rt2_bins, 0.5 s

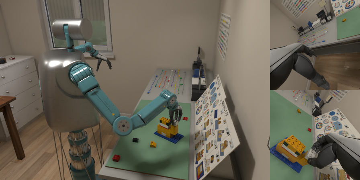R 519 -350 137, 0 0 -100, 93 37 0, 26, tips 15 26 124, 24 67 125, 6 67 125. L 350 446 276, 0 0 -100, -100 0 0, 96, tips 15 12 123, 21 -106 124, 4 -106 125. Base. Camera -121 -1202 781, 38 84 -39, 90 -43 -3

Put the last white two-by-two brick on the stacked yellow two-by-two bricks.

0 127 128 119 128 129 126 225 128 128 128 128 128 128 128 128 128 128 128 128 128 128 128 0 128 128 128 128 128 128 128 128 128 128 128 128
